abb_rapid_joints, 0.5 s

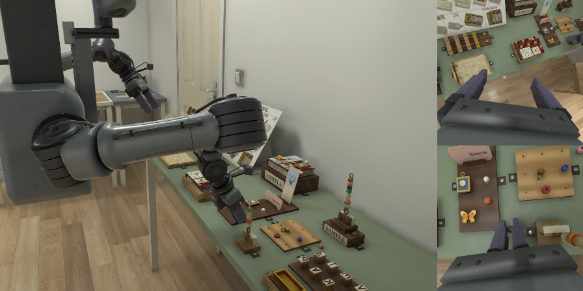R joints 108 34 -118 121 -61 -24 -12, 492 -138 39, 47 5 -88, 10 -100 0, 14. L joints 58 110 -28 132 -66 29 -75, 369 386 279, 48 -33 -81, -50 -86 5, 94. Torso joints 379. Base. Camera 35 -955 572, 40 86 -31, 91 -42 2
T_ROB_R: MoveAbsJ [107.6,33.8,-118.2,121.2,-61.2,-24.1,-12.2], vmax, fine, tool0;
T_ROB_R: g_MoveTo 14.0;
T_ROB_L: MoveAbsJ [58.1,110.0,-27.8,132.4,-66.2,29.0,-74.8], vmax, fine, tool0;
T_ROB_L: g_MoveTo 94.0;
Set_torso [378.7];
Set_base [0.0,0.0,0.0];

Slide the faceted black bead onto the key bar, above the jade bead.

T_ROB_R: MoveAbsJ [120.4,40.2,-111.8,125.8,-70.4,-9.5,-9.9], vmax, fine, tool0;
T_ROB_R: g_MoveTo 10.6;
T_ROB_L: MoveAbsJ [58.2,110.1,-28.2,132.6,-66.0,28.9,-74.7], vmax, fine, tool0;
Set_torso [379.7];
Set_base [0.1,-0.1,0.0];
